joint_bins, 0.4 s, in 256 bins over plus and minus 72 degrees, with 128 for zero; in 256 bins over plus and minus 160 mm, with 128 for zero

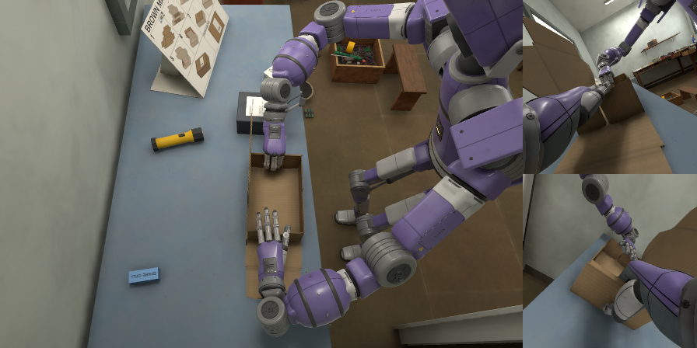R joints 90 34 -82 91 100 -44 -45, 483 18 29, 1 18 -98, 6 98 18, 4, tips 14 37 122, 18 56 124, 5 57 124, -13 58 120. L joints 66 33 -10 38 97 -105 -95, 493 271 5, -12 -53 -84, -15 84 -52, 29, tips 56 -104 74, 27 -143 97, 4 -153 102, -18 -144 99. Torso joints 425. Base. Camera 576 529 948, -4 -46 -89, -100 3 4

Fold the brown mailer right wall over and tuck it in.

135 125 120 128 123 125 138 0 129 127 129 128 128 128 128 128 127 128 128 128 128 128 128 129 128 128 128 80 128 128 128 128 128 128 128 128 128 128 129 128 128 128 128 128
